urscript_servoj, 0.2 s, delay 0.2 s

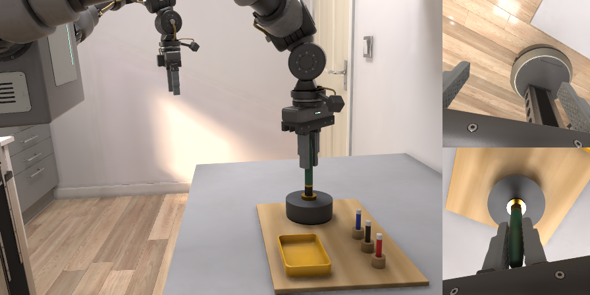R joints 104 9 -132 71 -55 26 -143, 632 -172 133, 1 0 -100, -89 -46 -1, 16. L joints 136 54 -132 135 -71 16 -10, 380 360 254, -1 0 -100, 9 -100 0, 110. Torso joints 758. Camera 337 -921 378, 14 96 -25, 99 -16 -6
servoj([1.8171, 0.1527, -2.3054, 1.2314, -0.9682, 0.4459, -2.4939]) # right
rq_move(218) # right
servoj([2.3711, 0.9400, -2.2953, 2.3604, -1.2317, 0.2875, -0.1799]) # left
rq_move(0) # left
set_torso([0.758])

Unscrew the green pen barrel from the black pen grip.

servoj([1.8336, 0.1420, -2.3506, 1.2428, -0.9209, 0.4686, -2.6764]) # right
rq_move(184) # right
servoj([2.3716, 0.9404, -2.2953, 2.3612, -1.2319, 0.2872, -0.1795]) # left
